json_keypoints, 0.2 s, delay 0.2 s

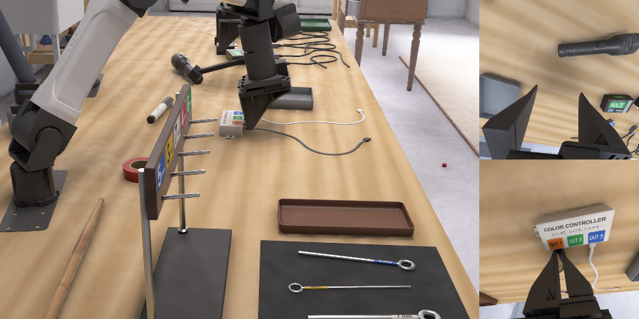R 426 -57 24, 21 -5 -98, 15 99 -2, 9. L 396 295 105, 0 3 -100, 1 100 3, 75. Camera 282 -1136 435, 11 91 -41, 99 -11 1
{"right": {"points": [401.0, -51.6, 141.0, 423.6, -71.8, 24.0, 428.1, -42.9, 23.5]}, "left": {"points": [395.9, 291.1, 225.4, 396.1, 342.7, 107.1, 395.3, 247.7, 103.9]}}

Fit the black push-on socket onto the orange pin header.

{"right": {"points": [398.9, -51.8, 141.1, 421.8, -66.8, 23.8, 424.8, -47.1, 23.6]}, "left": {"points": [395.9, 291.0, 225.4, 396.2, 342.6, 107.1, 395.3, 247.6, 103.9]}}
